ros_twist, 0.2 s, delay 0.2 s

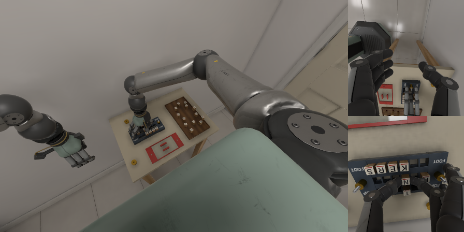R 512 -77 841, -1 6 -100, 1 100 6, 12, tips 0 -16 145, 23 78 145, 0 14 147, -23 79 145. L 471 200 948, 0 0 -100, 100 0 0, 52, tips 0 35 145, 23 -34 147, 0 -34 147, -23 -34 147. Base. Head -31 56. Camera 117 -37 1501, 48 -29 -83, -52 -85 0

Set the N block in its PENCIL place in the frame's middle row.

right_twist: {linear: {x: 0.000, y: 0.000, z: 0.000}, angular: {x: 0.00, y: 0.00, z: 0.00}}
right_gripper: {position: 0.015}
right_thumb: {thumb_x: 0.000, thumb_y: -0.007, thumb_z: 0.002}
right_index: {index_x: 0.000, index_y: 0.000, index_z: 0.000}
right_middle: {middle_x: 0.000, middle_y: 0.005, middle_z: -0.002}
right_ring: {ring_x: 0.000, ring_y: 0.000, ring_z: 0.000}
left_twist: {linear: {x: 0.000, y: 0.000, z: 0.000}, angular: {x: 0.00, y: 0.00, z: 0.00}}
left_gripper: {position: 0.051}
left_thumb: {thumb_x: 0.000, thumb_y: 0.000, thumb_z: 0.000}
left_index: {index_x: 0.000, index_y: 0.000, index_z: 0.000}
left_middle: {middle_x: 0.000, middle_y: 0.000, middle_z: 0.000}
left_ring: {ring_x: 0.000, ring_y: 0.000, ring_z: 0.000}
cmd_vel: {linear: {x: 0.000, y: 0.000}, angular: {z: 0.00}}
head: {pan: 0.00, tilt: 0.00}
